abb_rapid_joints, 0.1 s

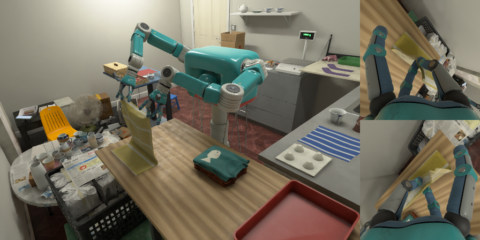R joints 121 55 -118 103 84 -43 -100, 571 -179 306, 58 10 -81, -82 7 -57, 0, tips 0 -1 124, 76 0 121, 0 7 125, -75 0 122. L joints 77 37 -55 98 -126 86 74, 568 83 292, 58 -13 -80, 81 10 58, 0, tips 0 1 123, 75 0 122, 0 -7 125, -76 0 122. Torso joints 563. Base. Camera 1027 943 760, -53 -71 -46, -78 62 -7
T_ROB_R: MoveAbsJ [120.6,54.6,-117.8,103.4,84.1,-42.5,-99.8], vmax, fine, tool0;
T_ROB_R: g_MoveTo 0.0;
T_ROB_R: Set_thumb [0.0,-1.0,123.6];
T_ROB_R: Set_index [76.1,0.0,121.4];
T_ROB_R: Set_middle [0.0,7.0,124.9];
T_ROB_R: Set_ring [-75.4,0.0,121.7];
T_ROB_L: MoveAbsJ [77.1,36.7,-54.9,98.1,-126.0,86.2,74.4], vmax, fine, tool0;
T_ROB_L: g_MoveTo 0.0;
T_ROB_L: Set_thumb [0.0,1.2,123.4];
T_ROB_L: Set_index [74.9,0.0,121.9];
T_ROB_L: Set_middle [0.0,-6.9,124.8];
T_ROB_L: Set_ring [-75.8,0.0,121.7];
Set_torso [562.9];
Set_base [0.0,0.0,0.0];

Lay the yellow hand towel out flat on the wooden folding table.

T_ROB_R: MoveAbsJ [120.4,56.0,-119.4,112.4,75.6,-42.6,-89.3], vmax, fine, tool0;
T_ROB_R: Set_thumb [0.0,27.8,98.4];
T_ROB_R: Set_index [75.8,0.0,121.5];
T_ROB_R: Set_middle [0.0,-33.0,84.4];
T_ROB_R: Set_ring [-75.5,0.0,121.6];
T_ROB_L: MoveAbsJ [72.9,37.0,-55.2,106.0,-128.2,89.4,79.2], vmax, fine, tool0;
T_ROB_L: Set_thumb [0.0,-27.3,98.9];
T_ROB_L: Set_index [75.0,0.0,121.8];
T_ROB_L: Set_middle [0.0,33.9,84.7];
T_ROB_L: Set_ring [-76.2,0.0,121.7];
